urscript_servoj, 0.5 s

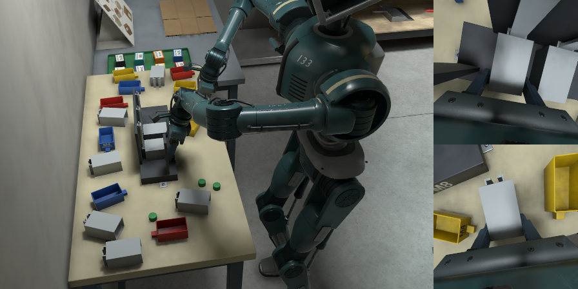R joints 87 82 -123 129 -136 54 71, 353 -344 899, 34 -4 -94, -12 -99 0, 56. L joints 89 -3 -114 79 72 -65 -90, 490 -80 927, 35 -1 -94, -1 -100 0, 67. Torso joints 477. Base. Camera 523 967 1875, -14 -73 -67, -98 18 0
servoj([1.5206, 1.4374, -2.1517, 2.2464, -2.3791, 0.9454, 1.2374]) # right
rq_move(126) # right
servoj([1.5598, -0.0605, -1.9889, 1.3790, 1.2543, -1.1268, -1.5659]) # left
rq_move(99) # left
set_torso([0.477])
set_base([0.000, 0.000, 0.0000])

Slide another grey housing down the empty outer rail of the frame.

servoj([1.6271, 1.4504, -2.0378, 2.3020, -2.1825, 1.0907, 1.1360]) # right
rq_move(145) # right
servoj([1.6506, -0.0057, -1.9448, 1.5939, 1.2659, -1.1997, -1.4753]) # left
rq_move(75) # left
